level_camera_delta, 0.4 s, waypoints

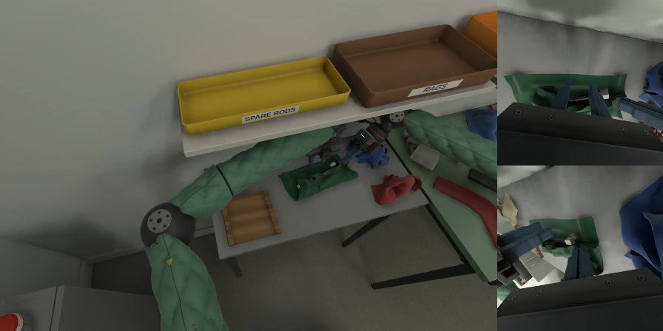R 330 709 453, -56 77 -32, 71 64 29, 2. L 226 705 456, 6 100 5, 98 -6 17, 33. Base. Camera 748, -2 85 52, 100 3 0

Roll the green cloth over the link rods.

R500500500500500500498 L502503501496486502505 B500500500
